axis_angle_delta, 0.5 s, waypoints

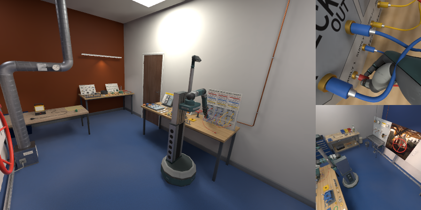R 58 643 869, -52 61 -59, 72 -5 -69, 1, tips 14 36 124, 16 59 126, 6 45 62. Base. Camera 903 -1590 1711, -64 71 -28, 73 68 5

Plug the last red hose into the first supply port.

position: -0.1 0.7 0.2; rotation: 0.78 0.29 0.55 0.4; gripper: 0.0; thumb: 0.6 3.5 -1.9; index: 0.8 -3.8 -2.2; middle: 0.0 0.0 0.1
base: 0.0 0.0 0.0
